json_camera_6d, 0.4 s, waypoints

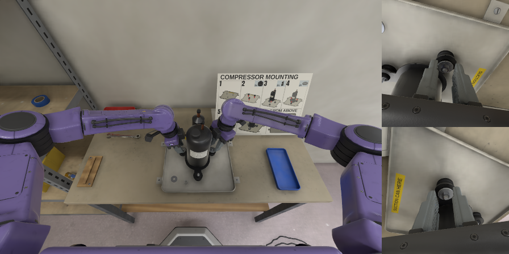R 108 83 710, -20 70 68, 56 65 -51, 26. L -49 90 705, 24 59 77, -5 -78 62, 26. Base. Head 0 52. Camera 666, 0 -62 -79
{"right": {"position": [0.108, 0.083, 0.710], "rotation": [0.804, -0.280, 0.525, 0.560, 0.654, -0.508], "gripper": 0.026}, "left": {"position": [-0.049, 0.090, 0.705], "rotation": [-0.970, 0.188, 0.155, -0.053, -0.784, 0.618], "gripper": 0.026}, "base": [0.000, 0.000, 0.000], "head": [-0.001, 0.907]}

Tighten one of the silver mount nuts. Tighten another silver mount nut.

{"right": {"position": [0.104, 0.088, 0.720], "rotation": [0.541, -0.490, 0.684, 0.830, 0.440, -0.342], "gripper": 0.026}, "left": {"position": [-0.048, 0.101, 0.712], "rotation": [-0.887, 0.459, -0.056, -0.408, -0.719, 0.562], "gripper": 0.026}, "base": [0.000, 0.000, 0.000], "head": [0.002, 0.905]}
